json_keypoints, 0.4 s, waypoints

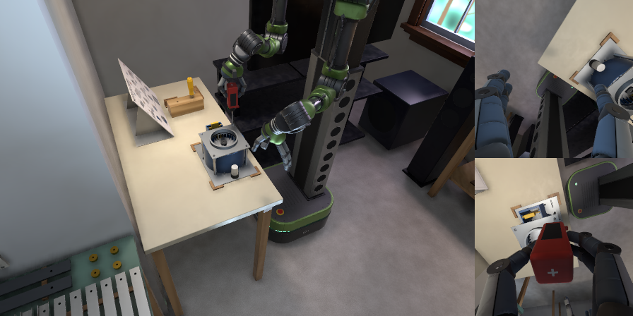R 406 -11 1101, 2 1 -100, -98 18 -1, 35, tips 0 -27 145, 12 26 146, -12 26 145. L 401 342 1039, 0 0 -100, 50 -86 1, 126, tips 0 75 146, 12 -74 146, -12 -74 147. Base. Camera 857 1047 1867, -29 -64 -71, -91 41 1
{"right": {"points": [404.2, -11.7, 1221.4, 433.2, -15.7, 1101.8, 378.9, -5.6, 1101.0], "thumb": [0.0, -26.6, 144.6], "index": [11.5, 25.6, 145.6], "middle": [-11.5, 26.0, 145.4]}, "left": {"points": [400.6, 342.6, 1159.5, 437.9, 279.0, 1039.9, 364.2, 405.1, 1039.0], "thumb": [0.0, 74.8, 145.5], "index": [11.5, -74.3, 146.3], "middle": [-11.5, -74.0, 146.7]}, "base": [0.0, 0.0, 0.000]}

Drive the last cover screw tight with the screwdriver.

{"right": {"points": [404.0, -12.0, 1213.9, 425.4, -15.1, 1094.1, 385.8, -7.8, 1093.6], "thumb": [0.0, 6.6, 130.3], "index": [11.5, -1.8, 135.6], "middle": [-11.5, -0.3, 136.3]}, "left": {"points": [400.8, 342.7, 1159.6, 437.9, 279.2, 1040.1, 364.5, 404.8, 1039.1], "index": [11.5, -74.3, 146.4], "middle": [-11.5, -73.9, 146.8]}, "base": [0.1, 0.0, 0.000]}
